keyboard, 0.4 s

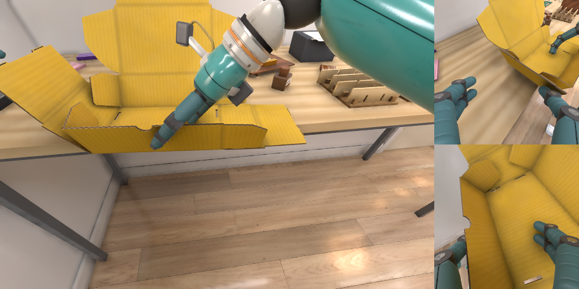R -69 186 241, -65 76 0, 26 23 94, 91, tips 0 -55 145, 12 53 147, -12 53 145. L -337 104 273, 50 65 57, 71 6 -70, 105, tips 0 64 145, 12 -59 147, -12 -59 146. Base. Head -8 44. Camera 1023, 0 69 72, 100 0 0

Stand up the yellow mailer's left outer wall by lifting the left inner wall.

R> a8 w4 e11 L> x3 thumb 0 -3 0
